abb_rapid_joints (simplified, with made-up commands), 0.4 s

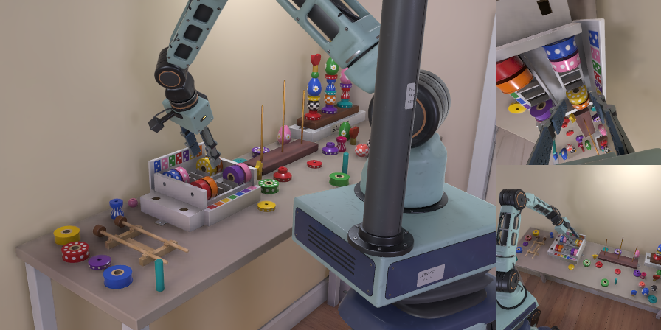R joints -34 43 -13 98 -38 36 126, 602 100 109, 35 -39 -85, 91 37 20, 57. Torso joints 379. Base. Camera -613 630 591, 82 -44 -36, -47 -88 1
MoveAbsJ [-33.7,43.4,-13.3,97.6,-37.5,36.1,125.7], v10, fine, tool0;
g_MoveTo 57.0;
Set_torso [378.6];
Set_base [0.0,0.0,0.0];

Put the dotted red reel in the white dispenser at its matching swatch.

MoveAbsJ [-34.8,34.7,-10.4,104.2,-34.2,33.1,132.6], v200, fine, tool0;
g_MoveTo 69.0;
Set_torso [379.6];
Set_base [-0.2,-0.3,0.0];
